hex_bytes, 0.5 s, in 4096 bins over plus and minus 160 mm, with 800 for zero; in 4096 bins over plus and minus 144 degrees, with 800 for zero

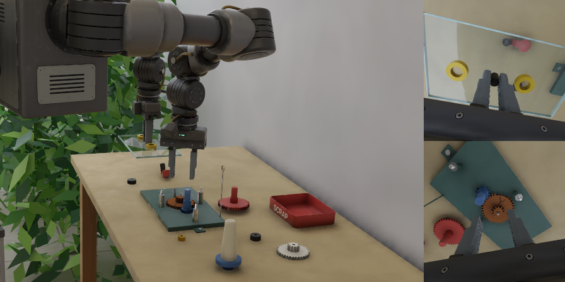R -50 522 1595, 0 100 0, -99 0 12, 40. L -166 517 1899, 0 100 0, 34 0 -94, 13. Base. Camera 627, 1 26 97, 100 -5 0

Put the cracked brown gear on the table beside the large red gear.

7598188F180580181DA22800800800800800800FFA800800800
